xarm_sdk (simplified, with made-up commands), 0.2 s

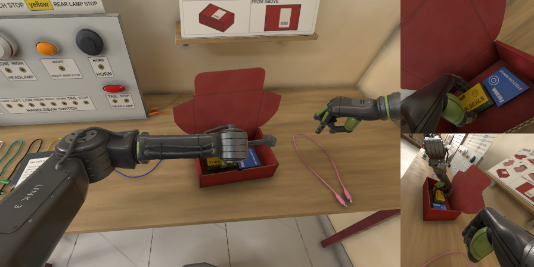R 441 -401 146, 16 23 -96, 57 77 28, 0, tips 21 44 81, 17 47 124, 6 43 74, -10 40 66, -22 39 60. L 452 -117 35, 0 -1 -100, -100 -5 0, 45, tips 14 -17 124, 24 -77 125, 6 -77 125, -10 -43 56, -22 -41 51. Base. Camera 101 -12 546, 67 -7 -74, -11 -99 0
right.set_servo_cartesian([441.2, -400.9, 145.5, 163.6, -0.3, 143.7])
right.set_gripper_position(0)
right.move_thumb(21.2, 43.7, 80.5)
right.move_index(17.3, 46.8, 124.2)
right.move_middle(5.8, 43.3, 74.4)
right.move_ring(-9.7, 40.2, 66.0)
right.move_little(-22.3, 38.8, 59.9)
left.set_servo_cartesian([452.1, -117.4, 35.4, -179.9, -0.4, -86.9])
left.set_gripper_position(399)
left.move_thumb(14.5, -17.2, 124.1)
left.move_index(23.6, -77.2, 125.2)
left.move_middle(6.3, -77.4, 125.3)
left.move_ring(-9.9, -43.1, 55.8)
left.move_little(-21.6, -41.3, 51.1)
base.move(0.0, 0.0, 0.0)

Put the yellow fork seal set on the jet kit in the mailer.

right.set_servo_cartesian([441.1, -401.2, 145.7, 163.6, -0.2, 143.7])
right.move_thumb(21.2, 43.8, 80.6)
right.move_index(16.8, 48.2, 125.0)
right.move_middle(5.8, 43.3, 74.3)
right.move_ring(-9.7, 40.2, 65.9)
right.move_little(-22.1, 38.6, 60.3)
left.set_servo_cartesian([451.9, -117.2, 34.0, -179.8, -0.4, -87.0])
left.set_gripper_position(267)
left.move_thumb(15.0, -34.2, 121.1)
left.move_index(22.5, -68.7, 124.1)
left.move_middle(5.7, -69.2, 123.9)
left.move_ring(-10.0, -43.4, 55.6)
left.move_little(-20.9, -40.5, 51.9)
